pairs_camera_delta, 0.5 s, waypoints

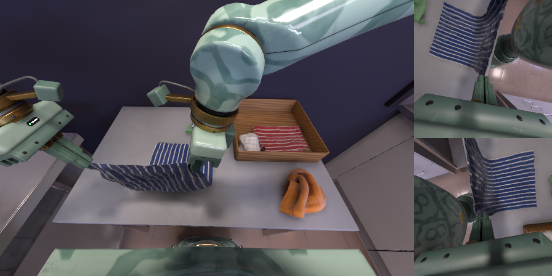R -24 54 299, -24 69 68, -1 -71 71, 2. L -270 50 300, 32 67 67, 2 71 -71, 1. Base. Head 0 52. Camera 1338, 0 -62 -79

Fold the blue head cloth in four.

R: position x=+0 y=+33 z=+5 rotation rx=-5.7 ry=+0.0 rz=-0.6 grip=+4 | L: position x=+0 y=+33 z=+6 rotation rx=-6.4 ry=+0.2 rz=+1.6 grip=-1 | base forward=+0 left=+0 turn_left=+0.0 | head pan=+0.1 tilt=+0.0
